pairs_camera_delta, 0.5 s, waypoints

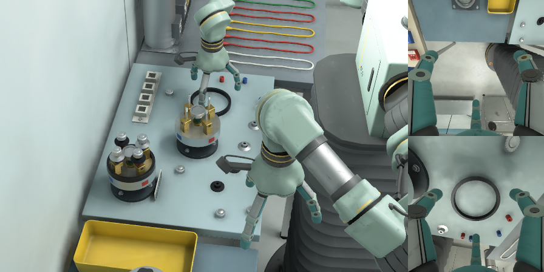R 20 -132 1867, -1 71 70, 34 -66 67, 133, tips 0 -74 146, 65 37 147, -65 37 147. L 121 139 1201, -1 72 70, -40 -64 65, 142, tips 0 82 147, 71 -41 147, -71 -41 147. Base. Camera 1266, 2 -71 -70

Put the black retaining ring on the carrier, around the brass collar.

R: position x=+0 y=+10 z=+10 rotation rx=-0.1 ry=-0.3 rz=+0.3 grip=-1 thumb thumb_x=+0 thumb_y=+0 thumb_z=+0 index index_x=+0 index_y=+0 index_z=+0 middle middle_x=+0 middle_y=-1 middle_z=+0 | L: position x=+1 y=+0 z=+0 | base forward=+0 left=+0 turn_left=+0.0
